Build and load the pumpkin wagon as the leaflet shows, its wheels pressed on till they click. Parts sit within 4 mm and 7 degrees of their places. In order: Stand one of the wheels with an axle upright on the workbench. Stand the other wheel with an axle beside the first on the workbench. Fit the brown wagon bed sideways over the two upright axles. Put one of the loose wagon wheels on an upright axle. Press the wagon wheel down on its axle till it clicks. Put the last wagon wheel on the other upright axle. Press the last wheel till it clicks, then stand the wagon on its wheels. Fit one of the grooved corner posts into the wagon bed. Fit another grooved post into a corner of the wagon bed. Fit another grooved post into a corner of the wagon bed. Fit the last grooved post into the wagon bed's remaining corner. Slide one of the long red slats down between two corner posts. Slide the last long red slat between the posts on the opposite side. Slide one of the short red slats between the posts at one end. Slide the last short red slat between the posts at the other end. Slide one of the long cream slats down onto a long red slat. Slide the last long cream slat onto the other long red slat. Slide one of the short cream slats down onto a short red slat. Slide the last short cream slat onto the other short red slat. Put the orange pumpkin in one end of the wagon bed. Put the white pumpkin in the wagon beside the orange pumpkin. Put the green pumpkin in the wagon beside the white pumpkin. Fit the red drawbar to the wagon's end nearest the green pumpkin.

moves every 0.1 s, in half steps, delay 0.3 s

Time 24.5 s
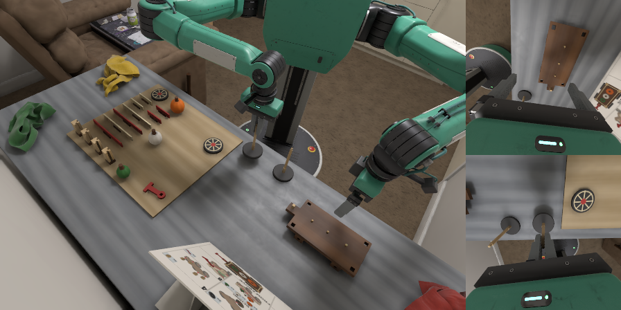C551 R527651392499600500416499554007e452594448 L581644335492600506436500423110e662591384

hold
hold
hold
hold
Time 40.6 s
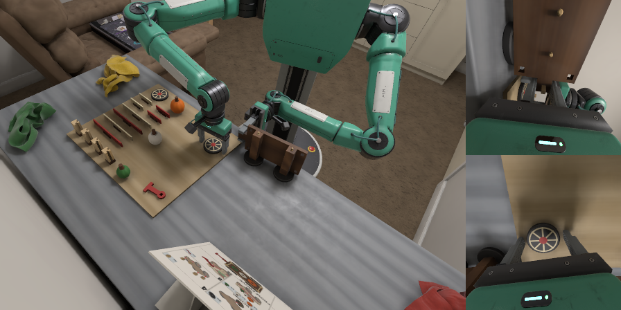C551 R492679403500600500415500553072e433608472 L516664402442500419498400502028e626660398

R502496503500500500490
R501496502500500500490
hold
R503498501
hold
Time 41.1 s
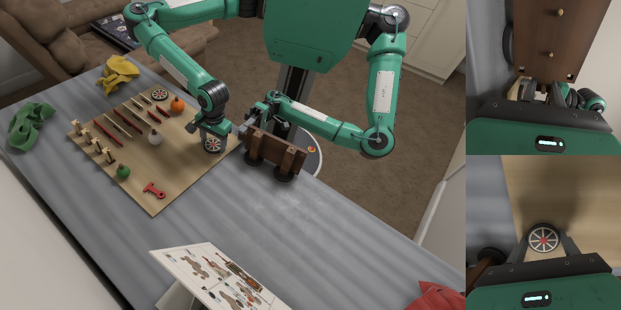C551 R492679403500600500415500553067e432608472 L516664402442500419498400502028e626660398

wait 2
R501468502
R501434502
R501404502
R504392502
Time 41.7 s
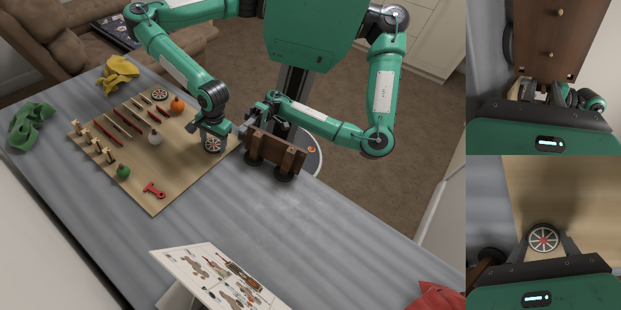C551 R492679403500600500415500553067e433608472 L516664402442500419498400502028e626660398

R509386499e506446494
R518388495e514442484
R546410482e529456460
R576436470
